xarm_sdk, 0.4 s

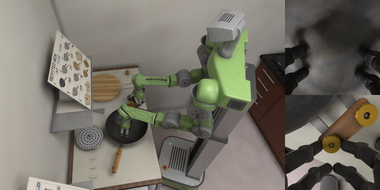R 467 -50 100, -1 0 -100, 81 -59 0, 24, tips 18 -20 146, 18 19 146, -18 8 146, -18 -8 146. L 490 166 30, 0 0 -100, 13 -99 0, 71, tips 18 43 147, 18 -44 147, -18 -44 146, -18 42 146. Base. Camera 200 825 1327, 16 -61 -78, -96 -29 2
right.set_servo_cartesian([467.0, -49.7, 100.2, -179.7, 0.3, 54.0])
right.set_gripper_position(159)
right.move_thumb(18.3, -20.2, 145.7)
right.move_index(18.4, 19.4, 146.0)
right.move_middle(-18.4, 7.5, 146.0)
right.move_ring(-18.4, -8.5, 145.8)
left.set_servo_cartesian([489.9, 165.8, 30.5, -180.0, -0.3, 7.3])
left.set_gripper_position(479)
left.move_thumb(18.3, 43.2, 146.8)
left.move_index(18.4, -43.9, 146.5)
left.move_middle(-18.4, -43.5, 146.4)
left.move_ring(-18.4, 42.3, 146.4)
base.move(0.0, 0.0, 0.0)

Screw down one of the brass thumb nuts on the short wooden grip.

right.set_servo_cartesian([480.2, -52.5, 99.0, -179.8, 0.3, 94.4])
right.set_gripper_position(214)
right.move_thumb(18.3, -24.3, 145.9)
right.move_index(18.4, 23.5, 147.0)
right.move_middle(-18.4, 22.5, 146.9)
right.move_ring(-18.4, -22.5, 146.7)
left.set_servo_cartesian([486.5, 166.8, 17.9, -179.8, -0.1, 7.4])
left.set_gripper_position(481)
left.move_thumb(18.3, 43.1, 146.8)
left.move_index(18.4, -43.9, 147.5)
left.move_middle(-18.4, -41.3, 146.7)
left.move_ring(-18.4, 39.3, 147.4)
